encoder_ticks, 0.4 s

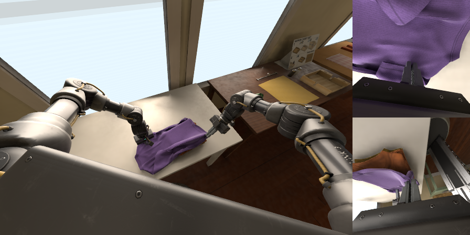R joints 72 14 -103 57 -67 35 5, 495 -91 135, -45 46 -77, -76 -65 6, 3. L joints 70 38 -123 101 -47 -24 -167, 391 293 26, 0 0 -100, -70 72 0, 4. Torso joints 882. Base. Head 14 54. Camera 121 18 788, 56 14 -81, 25 -97 0
2871,2207,879,2695,1286,2443,2100,3,2840,2481,651,3200,1512,1777,146,4,882,0,0,2048,2210,2667

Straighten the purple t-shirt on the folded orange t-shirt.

2871,2207,878,2695,1286,2443,2099,3,2833,2474,651,3196,1513,1770,152,4,882,0,0,2048,2211,2667
